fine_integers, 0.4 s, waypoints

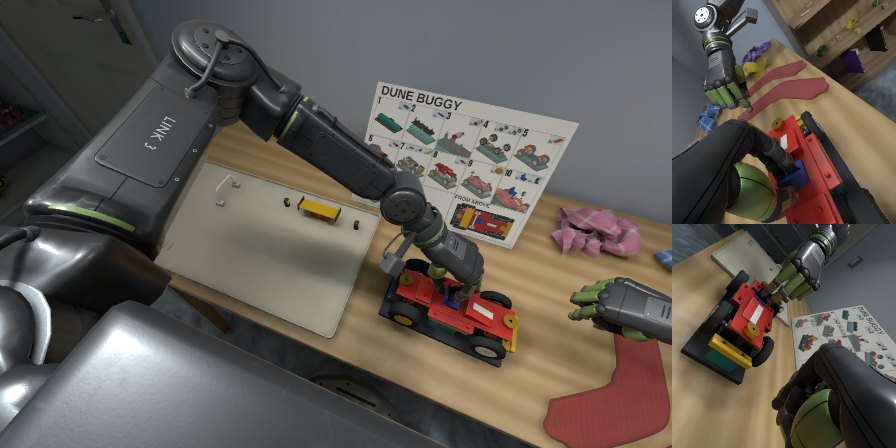R 405 -308 107, 23 21 -95, 19 95 26, 0, tips 21 44 80, 17 48 125, 6 43 75, -10 40 66, -22 39 60. L 363 -87 113, -3 -13 -99, 5 99 -13, 7, tips 15 -35 124, 23 -57 125, 6 -57 125, -10 -42 56, -22 -41 51. Base. Head 22 55. Camera 90 25 625, 53 22 -82, 38 -93 0
40486,-30836,10730,3175,28958,3514,0,2085,4429,8038,1742,4794,12458,568,4310,7461,-979,4025,6623,-2240,3895,5960,36302,-8682,11263,-745,-31061,2076,679,1500,-3534,12415,2345,-5701,12538,607,-5725,12471,-1004,-4209,5609,-2173,-4139,5102,0,0,0,3884,9547

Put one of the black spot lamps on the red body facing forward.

40490,-30810,10740,3173,28960,3493,0,2091,4375,7974,1741,4804,12462,592,4356,7492,-977,4026,6614,-2239,3896,5952,36284,-8730,14165,-755,-31060,2079,1346,1506,-3316,12419,2345,-6055,12550,609,-6060,12484,-990,-4004,6354,-2111,-3956,5636,-6,-9,2,3878,9545
